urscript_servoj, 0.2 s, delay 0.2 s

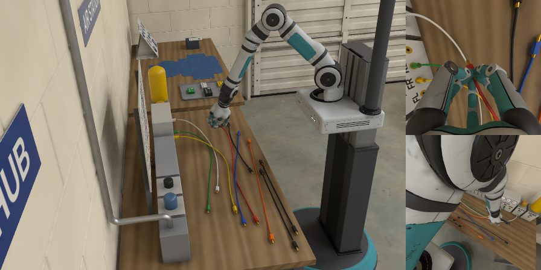R joints 22 38 117 -69 11 -70, 548 -244 93, 26 -30 -92, -37 85 -38, 6, tips 0 -11 140, 10 -5 143, 9 7 142, -9 7 142, -11 -5 144. Torso joints 774. Base. Camera 805 1659 1118, -9 -87 -49, -99 13 -5
servoj([0.3812, 0.6654, 2.0405, -1.2104, 0.1935, -1.2172])
rq_move(245)
set_thumb([0.000, -0.011, 0.140])
set_index([0.010, -0.005, 0.143])
set_middle([0.009, 0.007, 0.142])
set_ring([-0.009, 0.007, 0.142])
set_little([-0.011, -0.005, 0.144])
set_torso([0.774])
set_base([0.000, 0.000, 0.0000])

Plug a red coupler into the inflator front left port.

servoj([0.4354, 0.6749, 2.0504, -1.1520, -0.1460, -1.6277])
rq_move(231)
set_thumb([0.000, 0.005, 0.129])
set_index([-0.021, 0.007, 0.114])
set_middle([-0.013, -0.017, 0.115])
set_ring([0.012, -0.017, 0.115])
set_little([0.022, 0.008, 0.113])
set_base([0.000, 0.000, 0.0001])
